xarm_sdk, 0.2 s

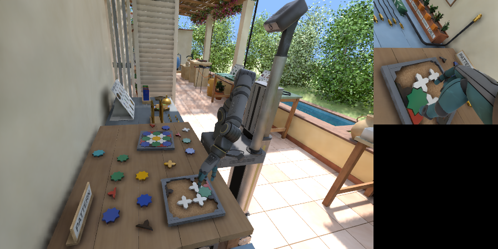R 322 388 75, 0 0 -100, 93 37 0, 36, tips 13 6 104, 13 73 105, 5 36 62. Base. Camera 548 849 561, -24 -87 -43, -97 24 7
arm.set_servo_cartesian([321.6, 387.8, 75.2, 180.0, 0.2, 111.8])
arm.set_gripper_position(377)
arm.move_thumb(12.8, 6.1, 104.3)
arm.move_index(12.7, 72.6, 105.4)
arm.move_middle(5.0, 36.2, 61.9)
base.move(0.0, 0.0, 0.0)

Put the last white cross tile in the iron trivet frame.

arm.set_servo_cartesian([321.6, 387.1, 75.4, 180.0, 0.2, 111.8])
arm.set_gripper_position(381)
arm.move_thumb(12.7, 6.2, 104.4)
arm.move_index(12.7, 72.9, 105.4)
arm.move_middle(5.0, 36.4, 61.7)
base.move(0.0, 1.2, 0.0)
